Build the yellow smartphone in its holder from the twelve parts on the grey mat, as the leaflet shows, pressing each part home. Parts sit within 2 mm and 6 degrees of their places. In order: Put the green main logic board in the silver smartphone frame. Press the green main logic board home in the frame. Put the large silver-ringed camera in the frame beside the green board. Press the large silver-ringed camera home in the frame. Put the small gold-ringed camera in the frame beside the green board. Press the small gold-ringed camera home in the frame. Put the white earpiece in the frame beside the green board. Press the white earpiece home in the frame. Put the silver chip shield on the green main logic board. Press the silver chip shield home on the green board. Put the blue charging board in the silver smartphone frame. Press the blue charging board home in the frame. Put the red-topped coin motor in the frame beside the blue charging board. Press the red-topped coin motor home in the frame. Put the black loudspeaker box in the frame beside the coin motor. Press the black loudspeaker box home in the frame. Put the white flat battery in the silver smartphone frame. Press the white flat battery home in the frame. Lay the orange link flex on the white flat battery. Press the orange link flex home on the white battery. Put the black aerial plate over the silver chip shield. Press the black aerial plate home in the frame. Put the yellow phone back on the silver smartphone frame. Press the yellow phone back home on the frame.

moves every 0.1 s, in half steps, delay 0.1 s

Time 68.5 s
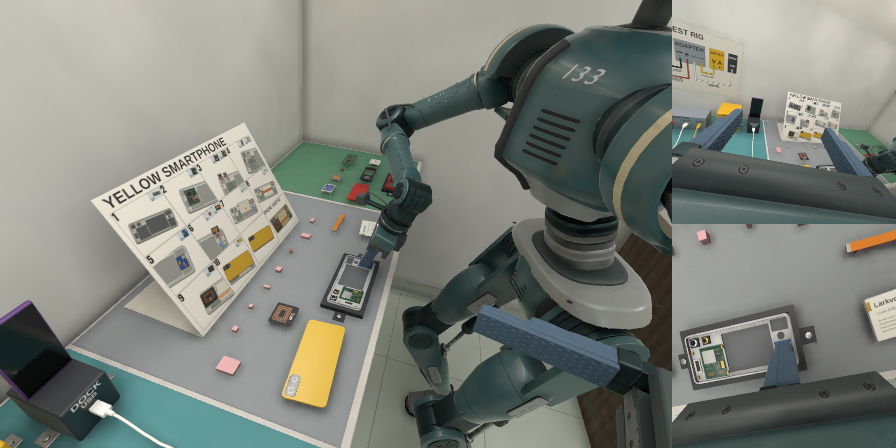C535 R524631396465593507529503596000e543569466 L519544274416507554554496584110e610591275

R503524505
R502510502
R502502500
hold
R500502500
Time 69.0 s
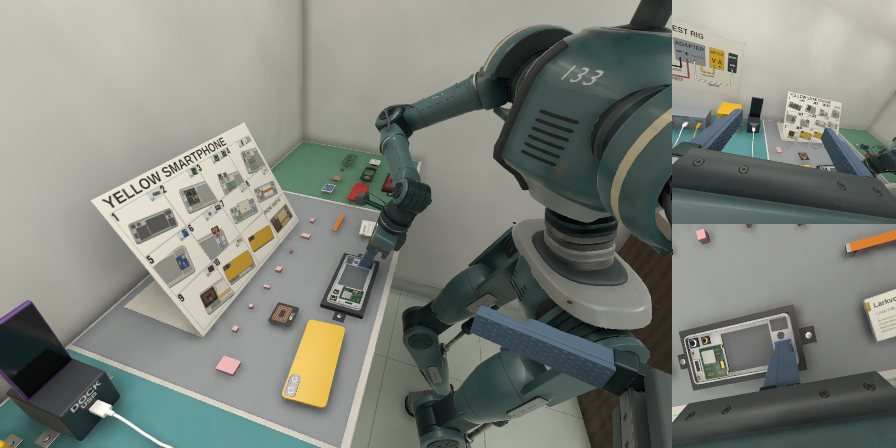C535 R524631396466594508529502596000e542570466 L518544274416507554554495584110e610591275

hold
hold
R491486502
R481472504500498500500
R466470507500486500500
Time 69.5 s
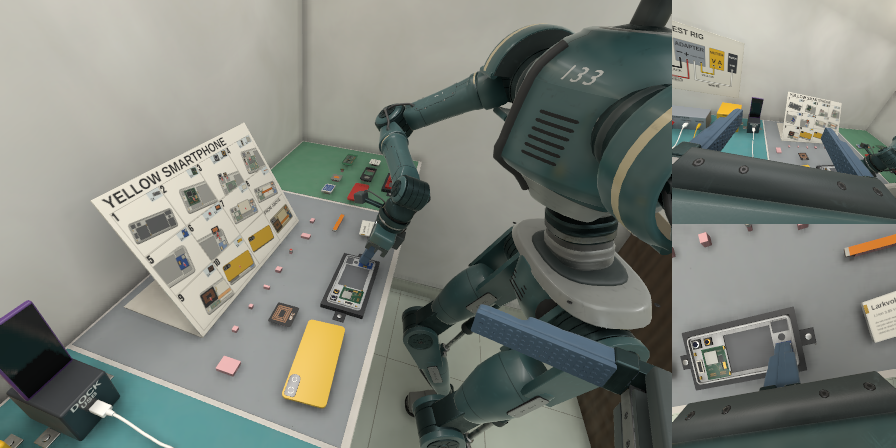C535 R522628396467594508528502596000e541568467 L518544274416507554554496584110e610591275

R455478509500474500538e489460522
R451486510500468500500
R451490510500466500500
R451494508500466500500
R449494508500464502500
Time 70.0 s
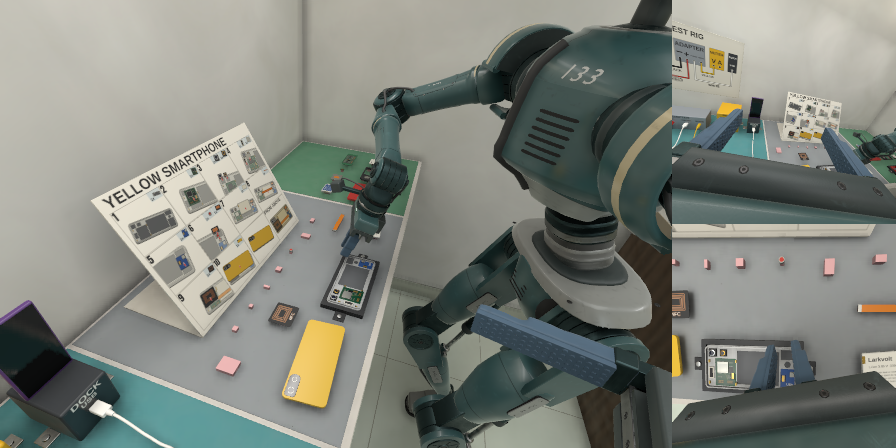C535 R509624399465594498499502600030e540558473 L518544274416507554554496584110e610591275

R453496509500464500500
R455498509500466500500
R451498510500466500500
R451500510500466500500
R453500509500464500500e493476505
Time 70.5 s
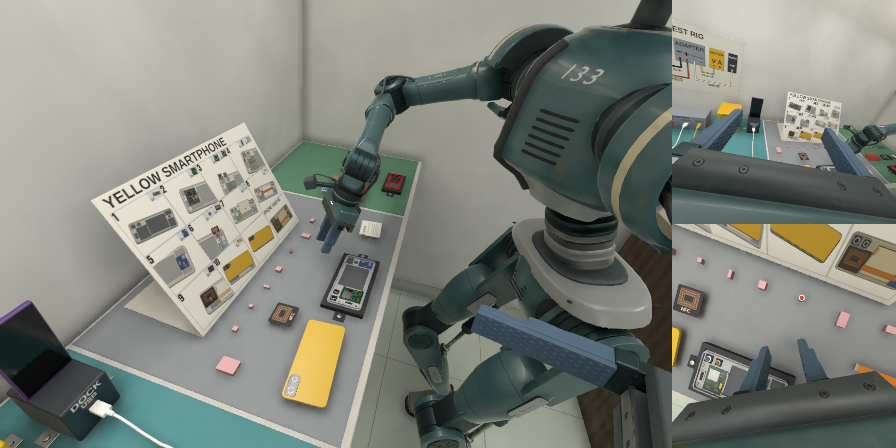C535 R496624401467594487466501594038e540552476 L518544274416507554554496584110e610591275

R455502509500464500500e492478500
R453500509500466502500e492482498
R453502509500466502500
R455502509500468500500
R460502508500472500500
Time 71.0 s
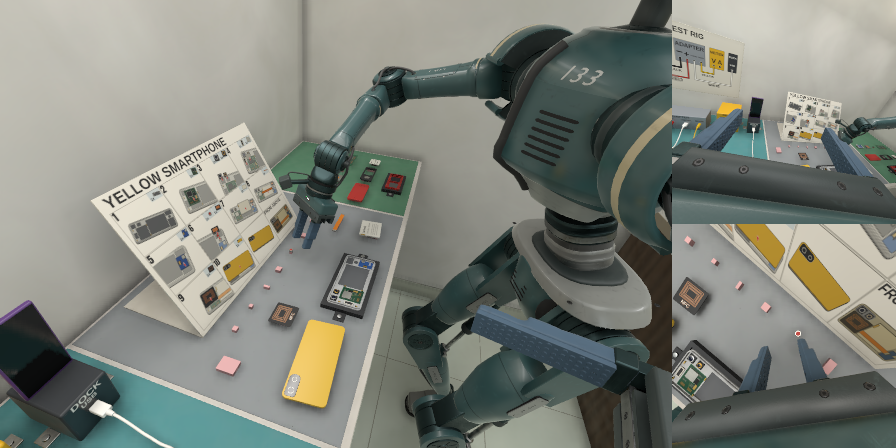C535 R483624404473594477438501578038e537548476 L518544274416507554554496584110e610591275

R466502507500482500500
R474502507500492500500
R485502503
hold
hold
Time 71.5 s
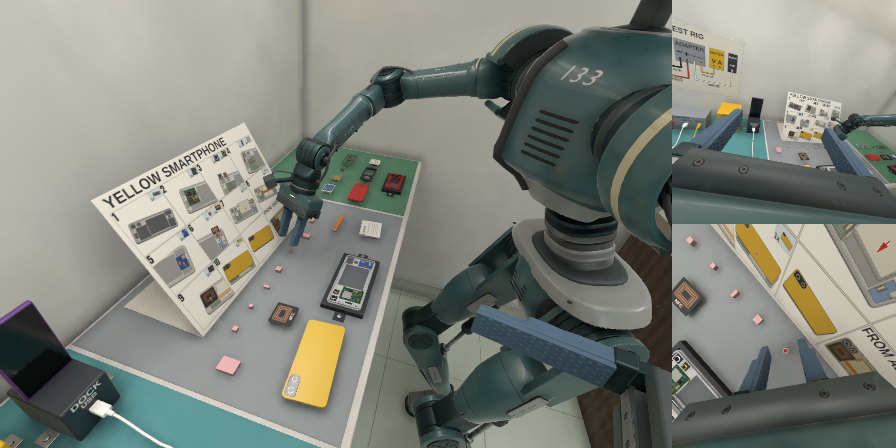C535 R477625405475593475431501573038e536548474 L518544274416507554554496584110e610591275

R500500500
R500502500500500500483
R500514500
R502528498502498500500
R504530499
R502526500
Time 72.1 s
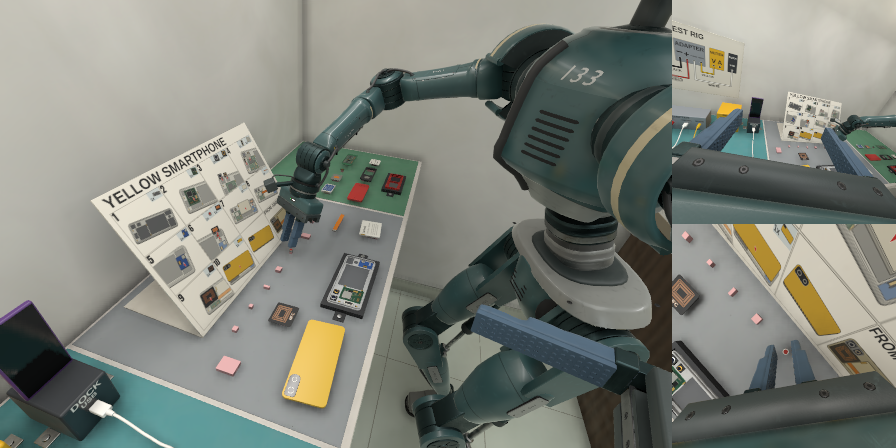C535 R478629405475594475431500572021e536550473 L518544274416507554554496584110e610591275

R500518500
R500510500
R500506500
hold
hold
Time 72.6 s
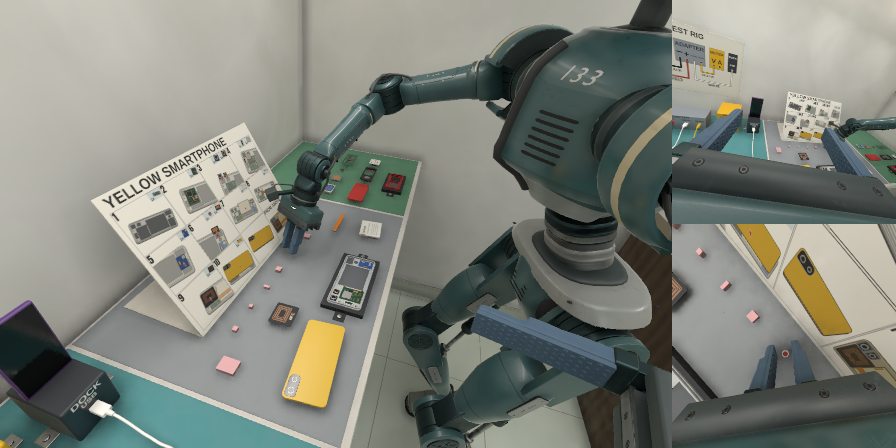C535 R478632405475594475431500572021e536552472 L518544274416507554554496584110e610591275

R500500500500500500488
hold
hold
hold
R500500500500500500497
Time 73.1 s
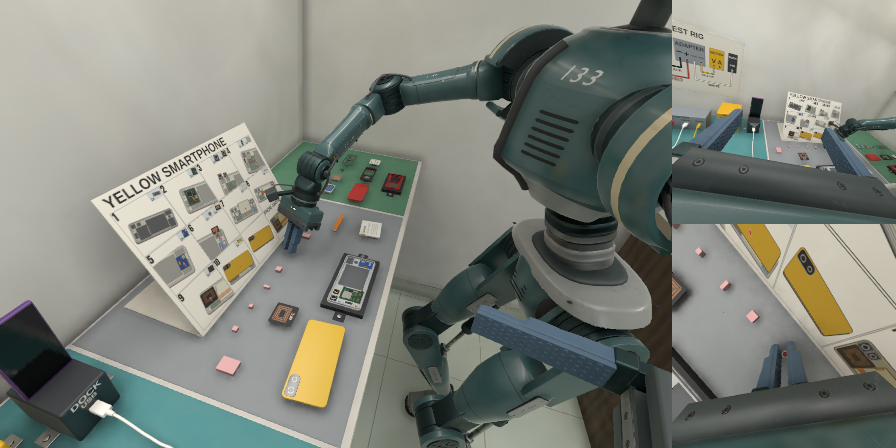C535 R478633405475594475431500572009e536552472 L518544274416507554554496584110e610591275

hold
hold
R507484497
R519470496
R547468491
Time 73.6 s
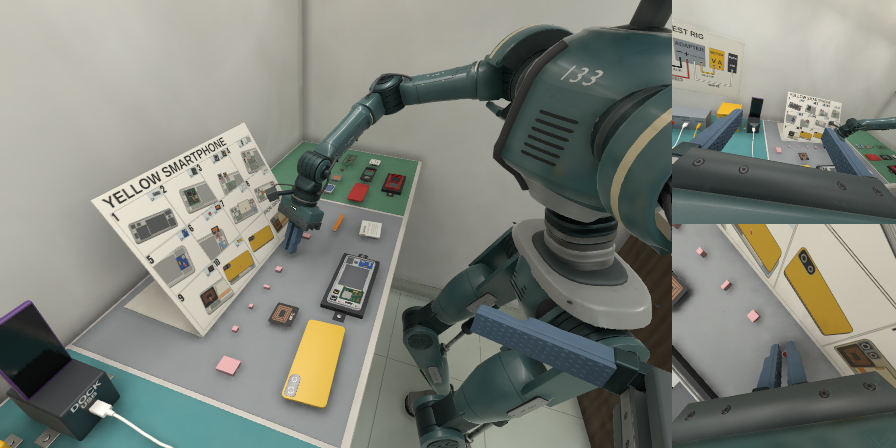C535 R479630404475594475431500572009e536550473 L518544274416507554554496584110e610591275

R573478484
R590488480
R594496478e516500520
R594502478e514506513
R592504478e514514511
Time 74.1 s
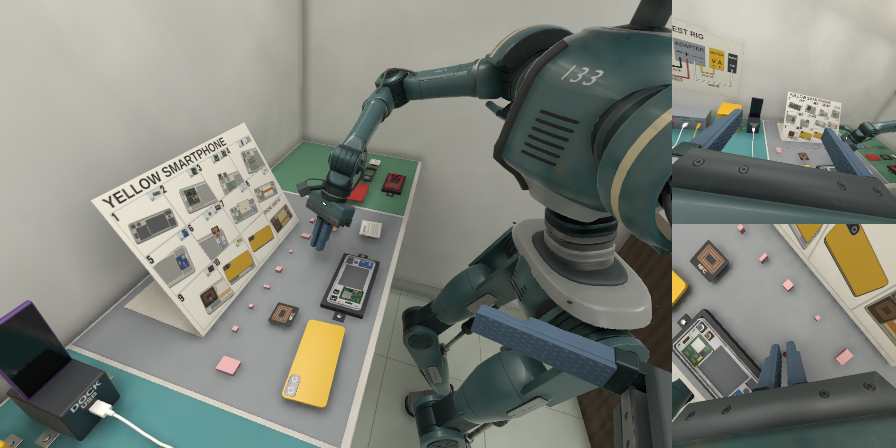C535 R501626400474593475431500572009e541550480 L518544274416507554554496584110e610591275

R579506482e513520507
R564508485e510518502
R543514490
R522516494
hold
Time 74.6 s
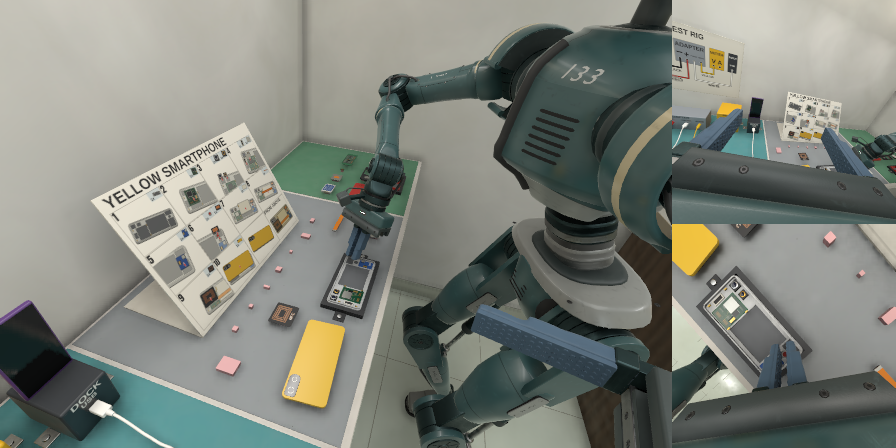C535 R518628396474593475431500572009e544554480 L518544274416507554554496584110e610591275

hold
R500500500
hold
R500502500
R500504500
R500508502498502500500
R498510502
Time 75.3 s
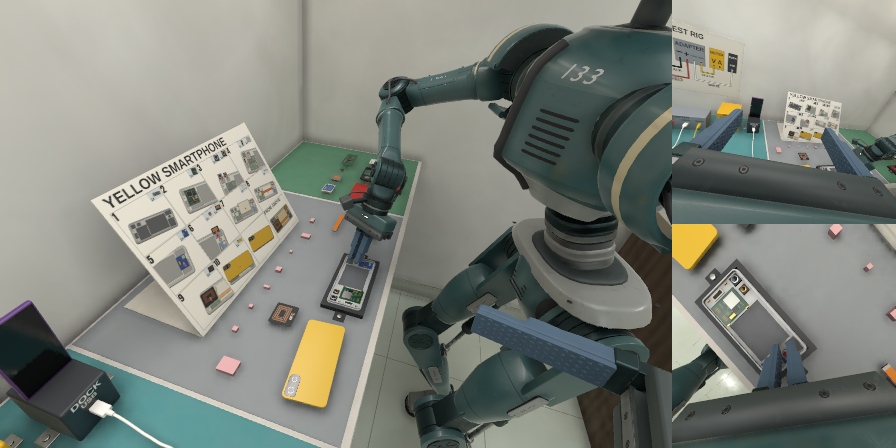C535 R519629395475593475431501572009e544555480 L518544274416507554554496584110e610591275

R498508500
R500506500
R500504500500500500506
hold
hold
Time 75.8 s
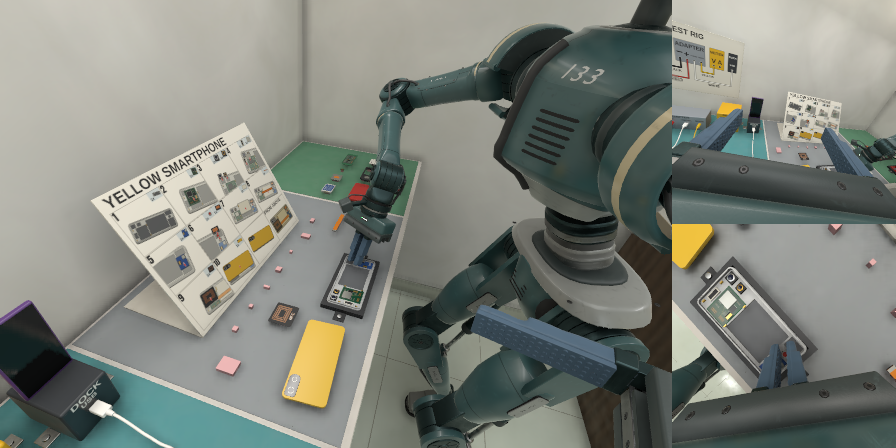C535 R519631396475593475431501573015e544556480 L518544274416507554554496584110e610591275

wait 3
R502494500
R500488500
R498492498
R496500497
R496504497
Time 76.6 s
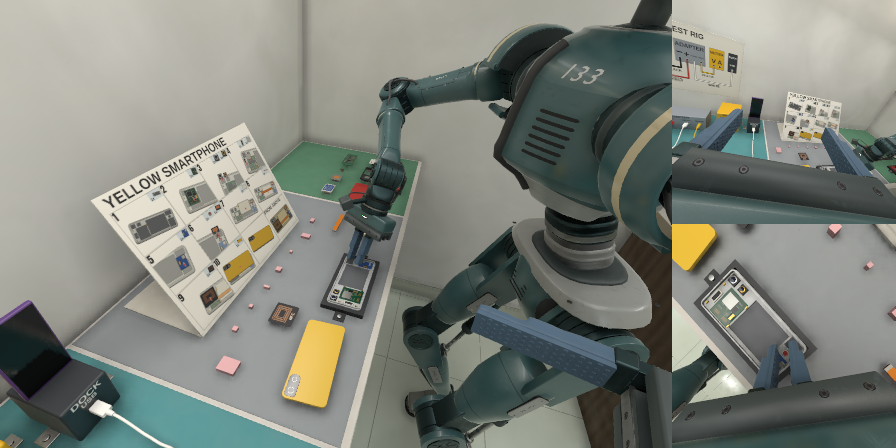C535 R519629395475593474431501573015e544555480 L518544274416507554554496584110e610591275

hold
hold
R500500500500500500485
hold
hold
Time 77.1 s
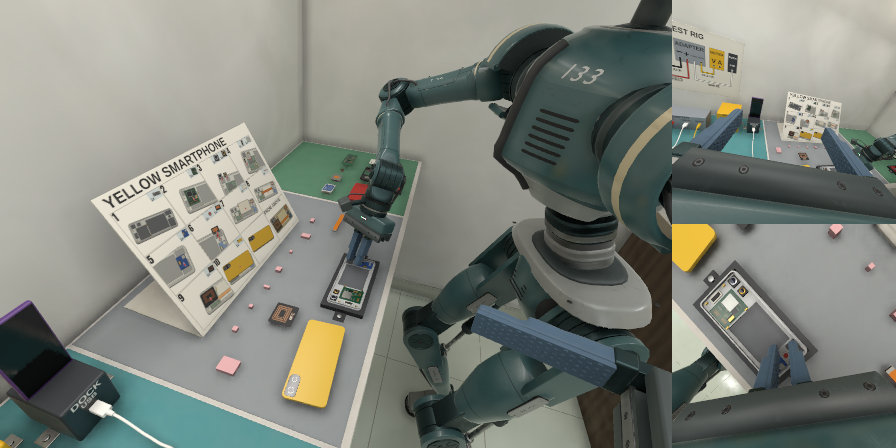C535 R518630395475593475431501573005e544556480 L518544274416507554554496584110e610591275

hold
hold
R502502500
R502506500
R502510502
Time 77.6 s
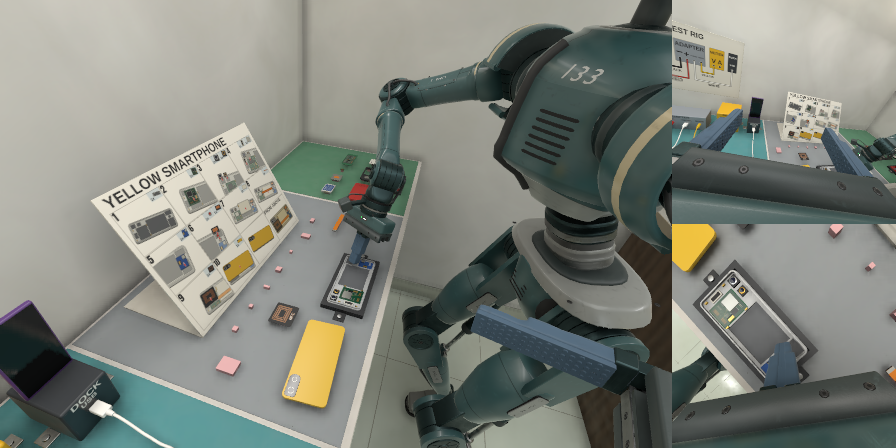C535 R518630395475593475431501573000e544556480 L518544274416507554554496584110e610591275

R502508502
R502508502
hold
hold
R496492509
R487478522
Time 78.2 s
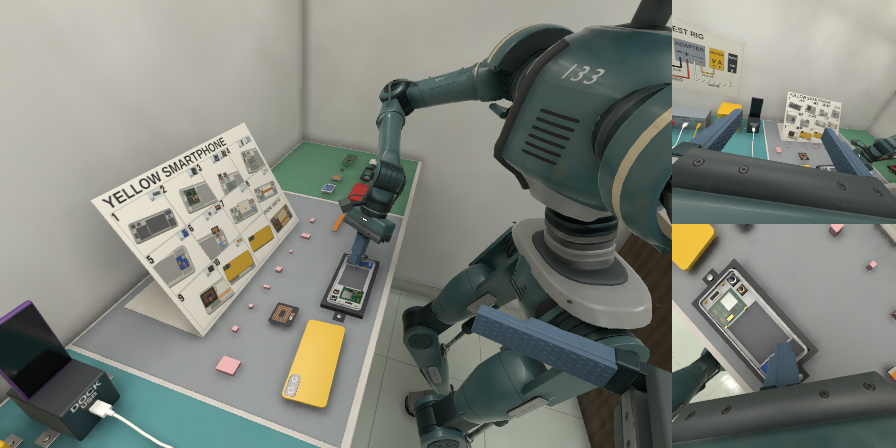C535 R518630396475593475431501573000e545556481 L518544274416507554554496584110e610591275

R468474547
R455482572500502502538e527460546
R449492588497504504500e535460548
R451498590497504504500
R453500590497504504500
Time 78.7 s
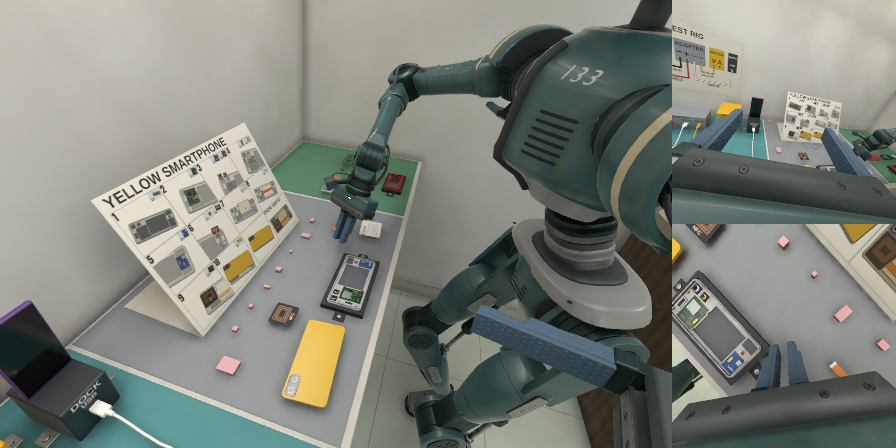C535 R507626415472593474433501574020e552546492 L518544274416507554554496584110e610591275

R451498592497504504500
R451498590497504504500
R449500592497504505500
R447500589495504505500e518484514
R444500584495504505500
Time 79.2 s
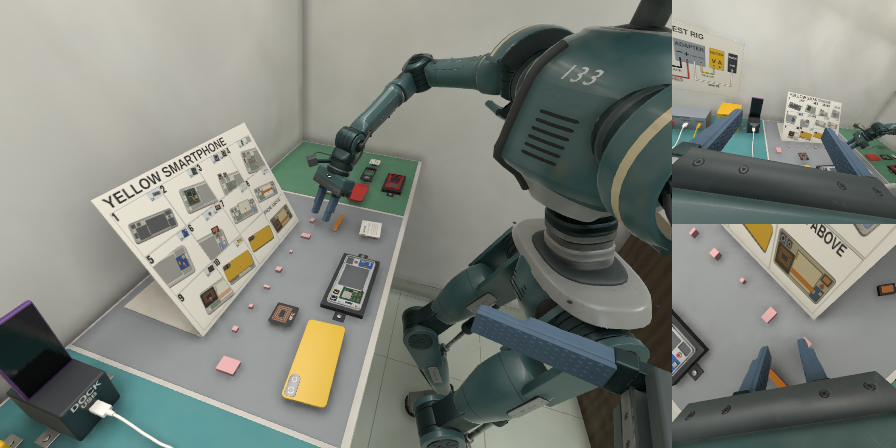C535 R493627440468590472436501577038e561541499 L518544274416507554554496584110e610591275

R435498580497506505500
R428500573497506505500
R417500558496506507500
R412500541496506507500
R410500522496506507500
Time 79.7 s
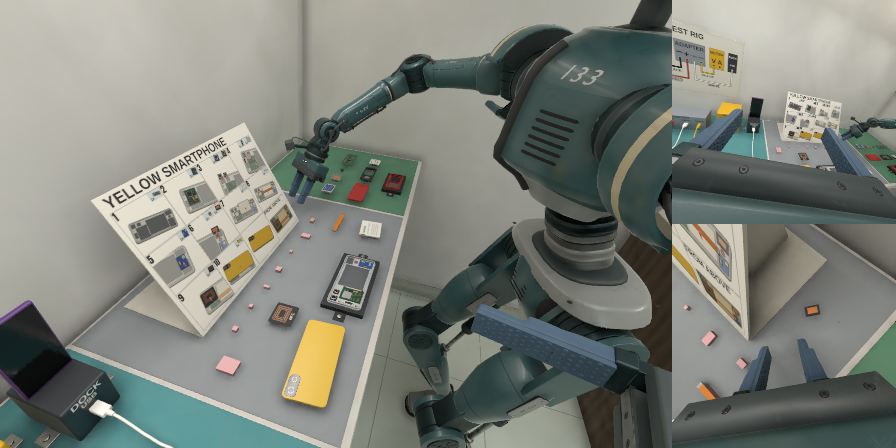C535 R471626458461587470440501580038e556544495 L518544274416507554554496584110e610591275

R415500507497504505500
R437500497497502504500
R460502494
R480500496
hold
